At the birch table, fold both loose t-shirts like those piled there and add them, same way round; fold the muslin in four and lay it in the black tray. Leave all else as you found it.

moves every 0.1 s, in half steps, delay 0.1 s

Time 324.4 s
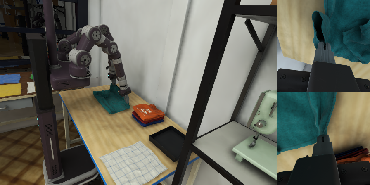C524 R495664560530595500577476559003e456548535 L456649613505597524419518444002e433526593

R484500488506498492500 L460508472505504494500
R482502487506498492500e478506481 L462512473505502494500e490504489
R482504487504498491500 L462514473504502495500
R484506488504500491500 L464516474503504495500
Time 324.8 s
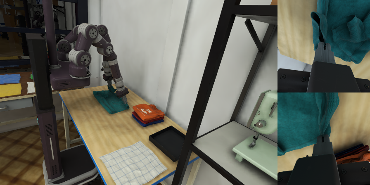C524 R492665557536593505574468559003e450550530 L448651607510596528419524447002e431526589

R485504489506500492500 L467516476503504493500
R486504491506498492500 L468518478505504494500
R487506494506498492500 L472520480505504494500
R489508495506498492500 L474524481504504495500
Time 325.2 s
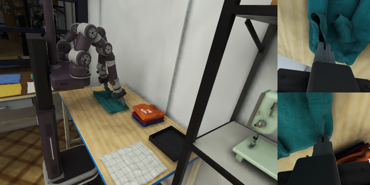C524 R489666555542591509572461558003e448550530 L440655602515594531418529450002e429530584

R492512494505498494500 L475530482504502495500
R492512494505498494500 L475534484504502495500
R492512494505498494500 L480536486504504495500
R493514497505500494500 L482536487503504495500
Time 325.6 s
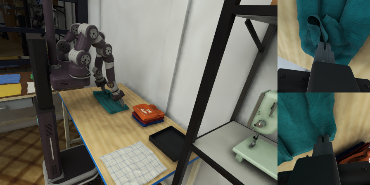C524 R487669554546588513569456557003e448552531 L435662598519592534418534453002e429538580

R495512497505500494500 L485530490503504495500
R496508498 L488524492
R496506498502498496500e506506510 L494516495501500498500e490520493
L496508498501500498500e489512495
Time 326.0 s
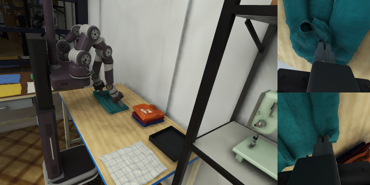C524 R486672553549586516567451556003e448555531 L433669596522591535418537456002e430547577

L496502498e496506498
Le501502498
R498500499
hold
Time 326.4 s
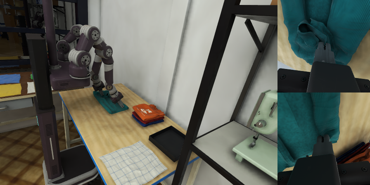C524 R486672553550585516566451556003e449555533 L433669596523591535419537456002e428548576

hold
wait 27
R494498495 L493502497
R491500491 L487504494
R487502490e501500507 L484504492
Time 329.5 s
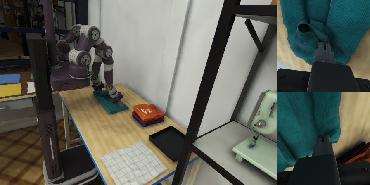C524 R486672553550585516566451557003e448555532 L432670596523591535418537456002e428548576

R487500490e502498510 L485504490
R488500492e501500507 L486504491
R490502493e500500504 L486504493
R492500494e499500502
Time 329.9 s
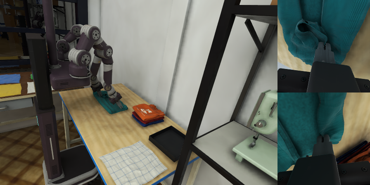C524 R483673551550585516566451556003e449555534 L429671594523591535419537456002e428550574

Re499500502
L498498499
hold
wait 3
R498498499500500500509 L498498499501500498510
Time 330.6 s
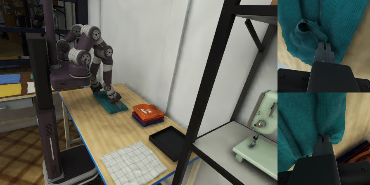C524 R483673550550585516566451557003e449555534 L428671594523591535419537456002e428551574

hold
R500498500500500500511 L498500499500500500509
R498498499 L499498497
R496496498500500500504 L497494496500500500504
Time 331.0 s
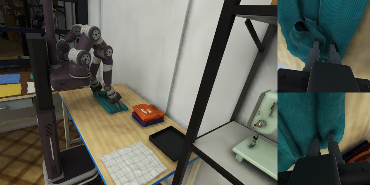C524 R483673550549585516566451557022e449555534 L428671594523591535419538456022e428551574

R495492497 L495490496
R493490497 L495488496
R488484497 L494484493
R485478495 L494478490
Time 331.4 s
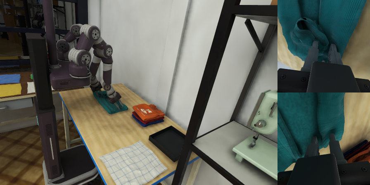C524 R482671550549585516566451557026e448553534 L428670593523591535419538456026e427549573

R483470494 L490470489
R481464493 L489464486
R483472494 L490470489
L496486494
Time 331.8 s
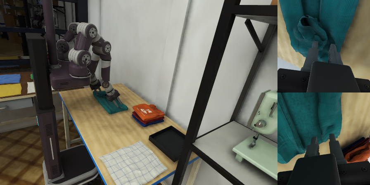C524 R479665549549585517566451556026e445547533 L426663591523591535419538456026e426543569

hold
hold
hold
hold
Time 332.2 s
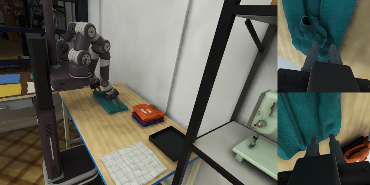C524 R478664548549585516566451556026e445546533 L426662590523591535419538456026e425541569

R500492500499502502500 L503494504501502503500
R504484502496506505500 L511486510499502506500
R510476502491510509500 L524478516499504511500
R513470502489514515503 L535470523499506515503
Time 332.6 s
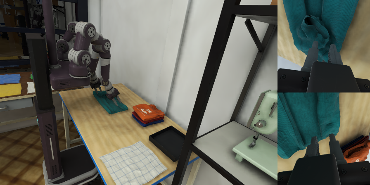C524 R478662549548586514568453556026e445544533 L427661591521591535417536457026e426539570

R514466502488518516500 L543468527498506519500
R514466504487520518500 L546470529497508521500
R511476505486520520500 L549478528497510521500
R510486507489522519500 L548486525498510519500
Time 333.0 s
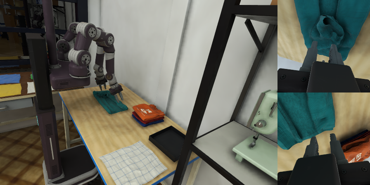C524 R481655549538592501580467550029e451534538 L436654597510594532411523460029e429530578

R508494511495524515500 L549494523493516514500
R505498513500526513503 L550496520490520513503
R503498517503526512500 L550496517488522512500
R499498520504524511500 L548498516489520510500
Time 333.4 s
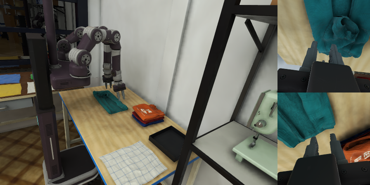C524 R484654552525596491591480536030e460530546 L448653602501597526405509470032e436528585

R499498521504524511500 L550498515489520510500
R495500524503526512500 L551496513489522510500
R491500524505528513500 L551496509487524509500
R486498524506528512500 L549498503487524509503
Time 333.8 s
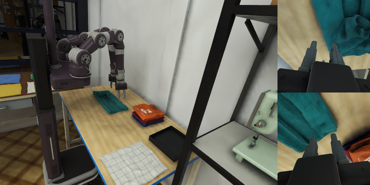C524 R483654557514598489598488517032e465530550 L459653605496598517401498485032e438530590

R484498524510526507503 L548498496488524506500
R481500526514526504500 L553500492489526499500
R477500529514528502500 L555502486489528495500
R475502530514528502500 L558504481490528493500
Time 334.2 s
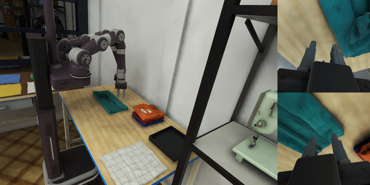C524 R480654562506600494600494496035e466530552 L470653605494599509400493504035e440535591

R473504529514526502500 L556506476492528494500
R469504527513524502500 L550506473492526494500
R474502523510518502500 L540504477494520495500
R481500513506512501500 L525502485495512497500
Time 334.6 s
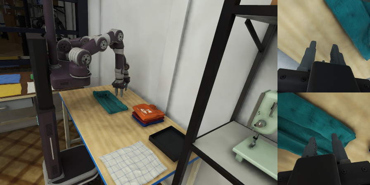C524 R475655570504600503597497476035e463530554 L483655600498600502403498525035e442542589

R487500505504506502500 L511502490496506498500
R493500501502502501500
hold
L498498499
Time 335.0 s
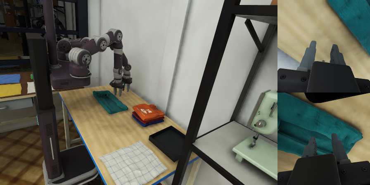C524 R472655571504600506595498470035e461530556 L487655598500600500405500530035e443544589

hold
hold
hold
R498498499500500500500 B499501496
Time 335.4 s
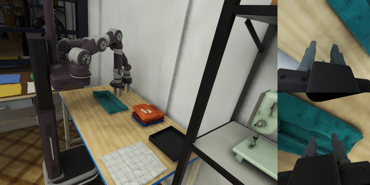C524 R472655571504600506595498470035e461530556 L487655598500600500405500530035e443544589

B496503484
B493505468
B490508455
B487510444
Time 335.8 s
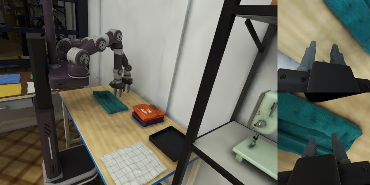C524 R473656567504600505594498465035e461530551 L489656592500600500406500535035e444544586

B485511436
B485512432
B485512431
B486511435
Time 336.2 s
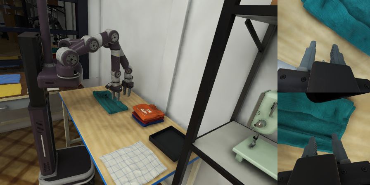C524 R471655549505600505585498448035e456530537 L491655571500600500415500552035e446544573

B487510443
B490508454
B493506467
B496503482
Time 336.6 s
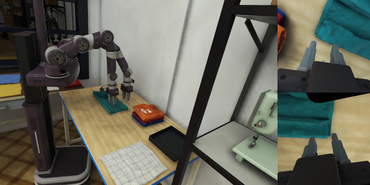C524 R466655534506600504575498434035e450530523 L490655551500600500425500566035e447544561

hold
hold
hold
hold
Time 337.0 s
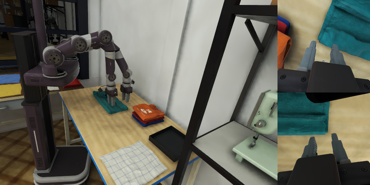C524 R466655531506600503572498431035e449530521 L490656548500600500427500569035e446545559

hold
R497512501502500501503 L497512501502500501503
R500528500503502504504 L497528501504502502504
R502538501506502505500 L499538502505502503500
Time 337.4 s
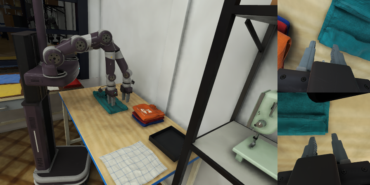C524 R465657531506600503572498431038e449531522 L490657548500600500427499569038e447546559

R500544500510502507500 L499544502506502505500
R497544501511502505500 L497546501506504505500
R497544501507502503503 L495544502507504503503
R498540499505502504500 L496538503505502503500
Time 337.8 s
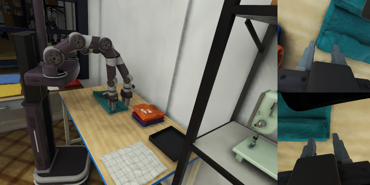C524 R466666531501600509571505430039e449542518 L490666549496600505429493570039e448557558

R498532499505502504500 L499532502504502502500
R500516500 L499518502
hold
hold
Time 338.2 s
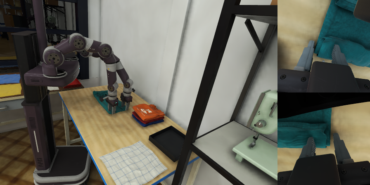C524 R466673531498599511570509429042e450549516 L490674549494599508430490571042e447565557

hold
R497504501 L498504499
R497508501 L498510499
R498508499 L498510499
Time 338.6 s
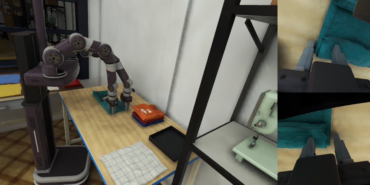C524 R466674531499599511570509429042e450550516 L490674549494599508430490571042e447566557

R498506499 L500506500
R498504499 L497502501
hold
hold
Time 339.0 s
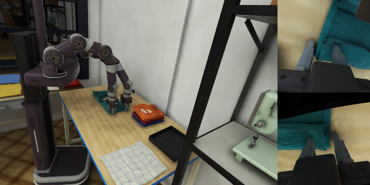C524 R466675531499599511570509429042e450551516 L490676549494599508430490571042e447568557

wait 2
R497502501500500500494 L497500501500500500493
R495502502 L496500503
R494502504500500500493 L494500504500500500493
R493502506 L493498506
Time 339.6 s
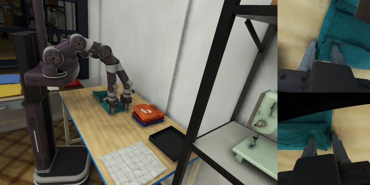C524 R466676531499599511570509429036e450551517 L490676549494599508430490571035e447568557

R493502506500500500492 L493498506500500500494
R493502506 L495498506
R493502506500500500495 L496498505500500500494
R493502506 L494500504
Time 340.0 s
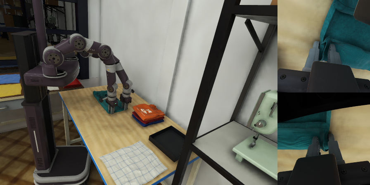C524 R465676532499599511570509429022e449551517 L489676550494599508430490571022e447567558

R493502506500500500493 L493500506501500498494
R491502505 L493498506
R491502505500500500496 L493500506500500500496
R491502505 L493500506
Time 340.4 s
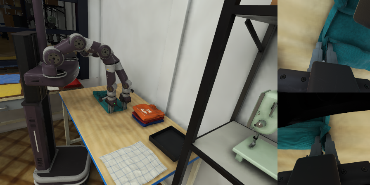C524 R464675533499599511570509429011e449551518 L488676551495599509430490571011e448565558

R493504506 L493500506
R494502504
hold
R496504500500500500496
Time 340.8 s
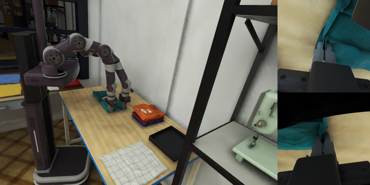C524 R463675534498599511570509429007e448551519 L487676552494599508430490571006e448564558

hold
R496502500
hold
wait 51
R498496499500498500500 L500492500500498500500
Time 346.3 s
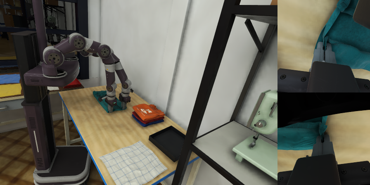C524 R463675534499599511570509429004e448551519 L487676552494599508430490571006e448564558

R502486496498496499500 L504484500498496499500
R509472491497492496500 L511470496497492496500
R517460488495490496500 L514456493497490496500
R520452485495488496500 L518450491495490496500
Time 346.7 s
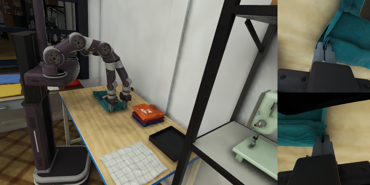C524 R465671533500599510573507432004e448548519 L489671551495600507427492568006e448561559

R521452483495488496500 L520448490495488496500
R526454482495488496500 L521450488495488496500
R530456479494488495500 L525454485496490494500
R532458475494490495500 L528456482497490492500
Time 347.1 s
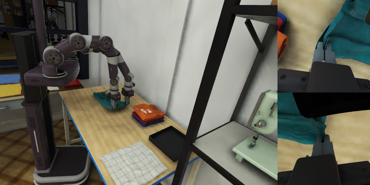C524 R471661529502600507579503439004e451538517 L494661549499600503421497561006e448553559

R533458473495490496500 L528456482497490492500
R534458474496490494500 L528456482497490492500
R534458476494490493500 L525458485496490494500
R531456481494490493500 L523456489496488494500
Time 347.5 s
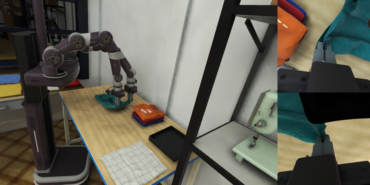C524 R479651524506600504583497445004e452530512 L500652545504600501417503555006e447549558

R527454484494490495500 L520452492497488492500
R524450487494488495500 L515450496499490493500
R522448491496488494500 L513448500499488493500
R521448492495488496500 L512446499497488492500
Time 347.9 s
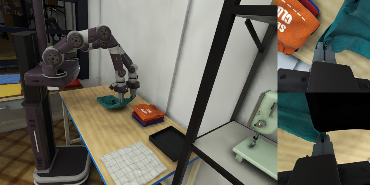C524 R486641520510599501588491452004e449523509 L505641543509600500412508548006e446543558

R519446493494488495500 L509446500496488494500
R516446494496488494500 L508446502498488495500
R512450497495488496500 L507450503498490495500
R509462500497492496500 L504462502498492495500
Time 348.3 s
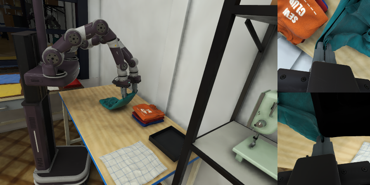C524 R490629519514599499591486461004e446515507 L508629543515599499409514539006e443535559

R504476502499496497500 L501476503499494497500
R502490501498498499500 L500488500
hold
R497498501
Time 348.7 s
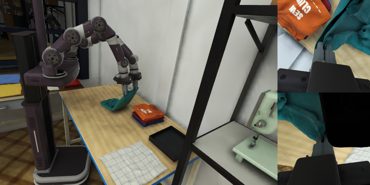C524 R491625519515599498592485464004e443512506 L508625543516599499408515536006e442531559

L497498501
hold
hold
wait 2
R494498504 L494498504
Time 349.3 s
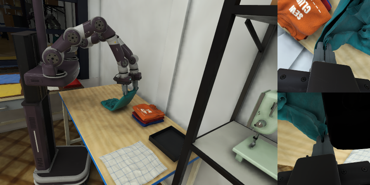C524 R491625519515599498592485464004e443512506 L508625543516599499408515536006e442531559

R489498508 L489498508
R482498516 L482498516497500501500
R474500523 L474500521
R466502530498500499500 L469500527497502501500
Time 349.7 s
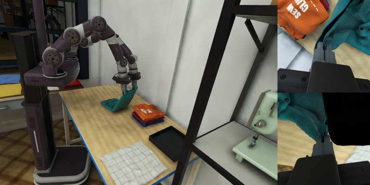C524 R489625521516599498592485464004e442512507 L506625545516599498408515536006e441529560

R462502533 L465500532495502502500
R460502534 L462504533495502502500
R460504534500502500500 L463506531495502502500
R462506533 L465504532494502504500
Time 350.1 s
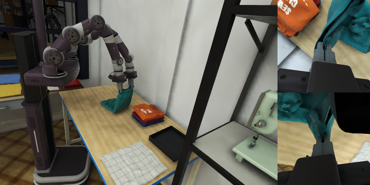C524 R481626529516599497592484464004e439510513 L499626552515599494408516536006e440523565

R461506530498500499500 L463506531496502505500
R461508530 L464508529496502503500
R461510530 L465510528496500500500
R464514529499500497500 L465514528497500501500
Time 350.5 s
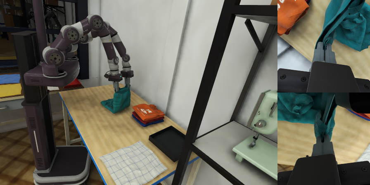C524 R473628536517599495591483463004e435511518 L491628559513599490408516537006e438519570

R465520528 L467518528497500501500
R465524528 L465524528497500501500
R466528526498498499500 L465528528497500501500
R466530524 L467530527497500501500
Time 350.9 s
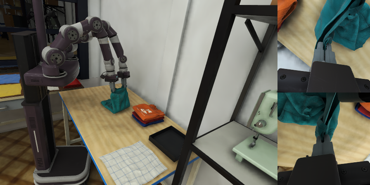C524 R465633542518598495591481463004e432513525 L484633565512598488408516537006e438518574

R466532524 L467532527497500501500
R466534524499498497500 L467532522496500500500
R469534523 L467534522496498500500
R470532521 L469534523
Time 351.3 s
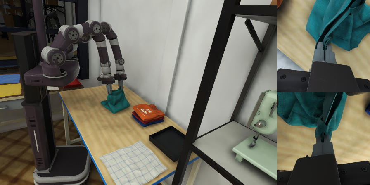C524 R458641548519598493591480465004e429519531 L477641571512598484408517536006e440521579

R471532519498500499500 L472534522498500499500
R473534520 L475534519
R473536520499498497500 L474534518498502499500
R474538518 L474538518
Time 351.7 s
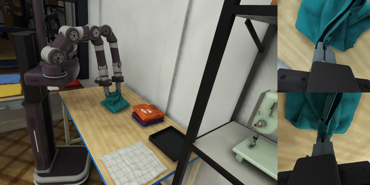C524 R452649553520598492591479465004e426527537 L471649576512598483408517535006e441526584

R475536515499500497500 L470540517498500499500
R479534512 L472536513498500499500
R484528510 L480530510498500499500
R490520506 L486520507
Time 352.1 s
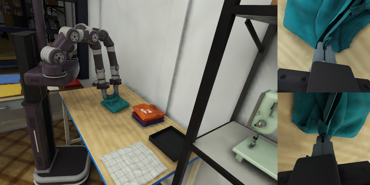C524 R447657557521597491591477465004e422535542 L467657580513597481408519535006e434535587

R494510504501500498500 L490512502
R496504500 L494504499
hold
hold
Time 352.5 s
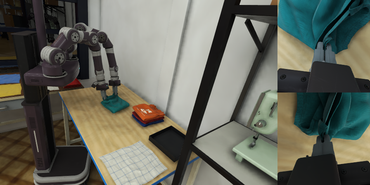C524 R447659558522597491591476465004e421538543 L465659581513597481408519535006e432539588

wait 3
R497498496 L499498497
R498498495
L499498497
hold
